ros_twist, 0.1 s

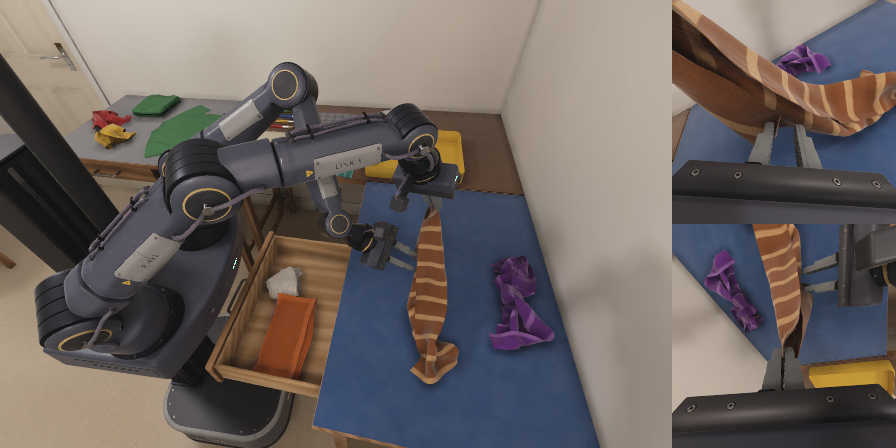R 668 111 1126, 35 27 -90, -88 42 -22, 2. L 638 102 936, 84 2 -54, -29 -83 -48, 25. Base. Camera 550 -405 1589, -13 68 -72, 99 14 -5

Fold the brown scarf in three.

right_twist: {linear: {x: 0.000, y: 0.000, z: 0.000}, angular: {x: 0.00, y: 0.00, z: 0.00}}
right_gripper: {position: 0.000}
left_twist: {linear: {x: 0.025, y: 0.008, z: -0.015}, angular: {x: 0.00, y: 0.00, z: 0.00}}
left_gripper: {position: 0.022}
cmd_vel: {linear: {x: 0.000, y: 0.000}, angular: {z: 0.00}}
